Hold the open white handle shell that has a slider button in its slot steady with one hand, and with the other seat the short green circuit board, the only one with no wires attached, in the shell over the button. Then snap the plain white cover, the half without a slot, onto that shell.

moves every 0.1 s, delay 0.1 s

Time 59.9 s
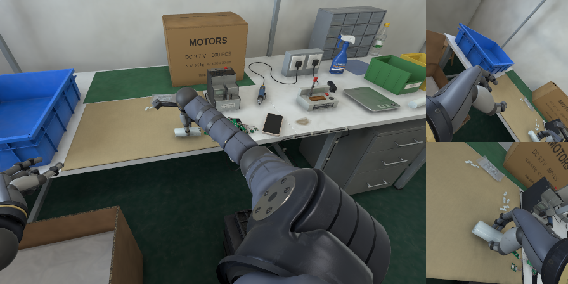C540 R476635432500600500493500600031t515521625i524567625m506568625r490542556l478541551e531601349 L402596345530518594595500470032t515485624i515421626m506456574r490460566l479461559e404597214

Rt500496500i500504500m500504500
Rt500490500i500513500m500512500r500500503l501500503
Rt500493500i500511500r500499504l501499503
Rr500498507l501499506
Rt501500500m500502500r500499504
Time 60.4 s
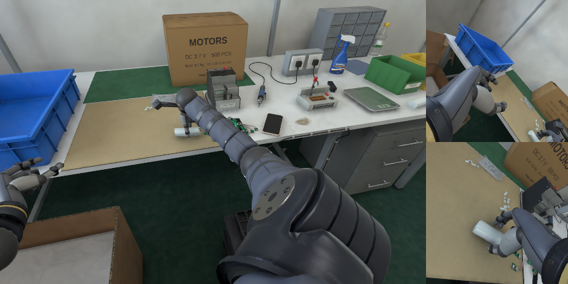C540 R476635432500600500493500600052t514513625i524579625m506579625r490542559l478540554e531601348 L402596345530518594595500470032t515485624i515421626m506456574r490460566l479461559e404597213

R500498500r500500504l501500504
R500493500r500500502l501499502
R500486500r500500502l501500502
R501474497502500501500r500500502
R503465493504500502500r500500502l500500501
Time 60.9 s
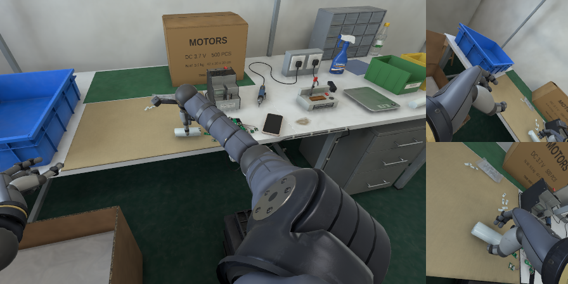C540 R476631432500600500493500600052t515513625i524580625m506580625r490541564l479539559e531600349 L402596345530519594595500470032t515485624i515421626m506456574r490460566l479461559e404597213

R506465484508500503500
R508470476513500504500r500499501
R510475472515500504500
R510479472514500505500
R508483475512500505500
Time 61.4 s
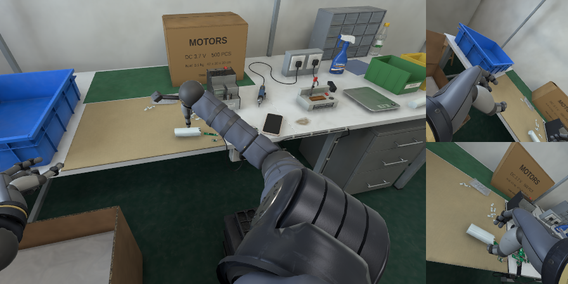C540 R479614422493598521494479597052t515513625i524580625m506580625r490540566l478539560e544602346 L402596345530518594595500470032t515485624i515421626m506456574r490460566l479461559e404597214

R506487480510500504500
R504491486508500502500
R503495491505500501500
hold
R500500499
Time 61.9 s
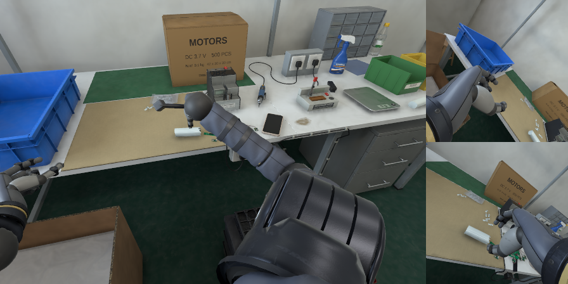C540 R482609414488593536495464593052t515513625i524580625m506580625r490540566l478539560e554606339 L401596345530518594595500470032t515485624i515421626m506456574r490460566l479461559e404597214

R500500500
hold
hold
hold
hold
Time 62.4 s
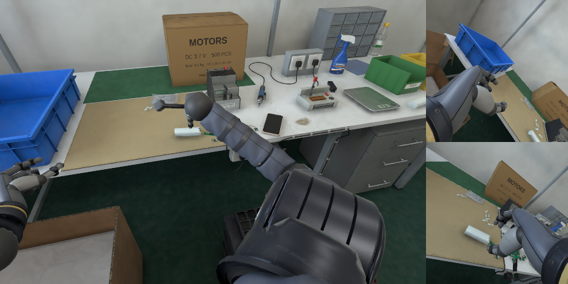C540 R482609414488593535495464593052t515513625i524580625m506580625r490540566l478539560e554606339 L402596345530518594595500470032t515485624i515421626m506456574r490460566l479461559e404597214

hold
hold
hold
hold
hold
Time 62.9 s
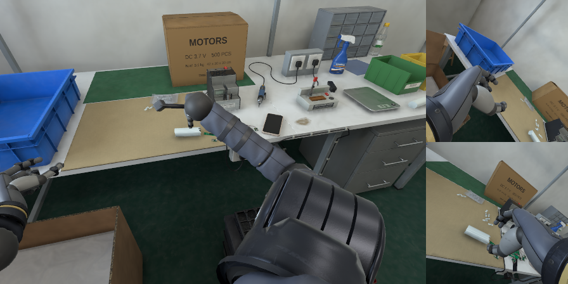C540 R482609414488593535495464593052t515513625i524580625m506580625r490540566l478539560e554606339 L402596345530518594595500470032t515485624i515421626m506456574r490460566l479461559e404597213

done
